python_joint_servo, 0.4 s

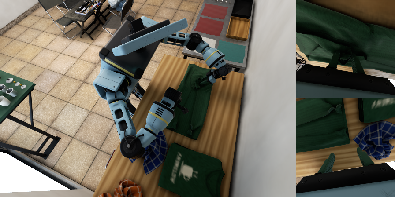R joints 110 52 -76 130 95 -100 78, 372 -206 1010, 0 0 -100, 1 -100 0, 69. L joints 100 27 -93 56 101 -103 30, 520 249 842, -53 -1 -85, 1 -100 1, 35. Torso joints 435. Base. Camera 439 -593 1852, -24 45 -86, 92 38 -5
right.servo_j([1.913, 0.903, -1.321, 2.274, 1.666, -1.753, 1.361])
right.gripper.move(0.069)
left.servo_j([1.745, 0.464, -1.620, 0.969, 1.769, -1.805, 0.527])
left.gripper.move(0.035)
torso.move(0.435)
base.move(0.000, 0.000, 0.000)

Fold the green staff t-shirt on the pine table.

left.gripper.move(0.022)
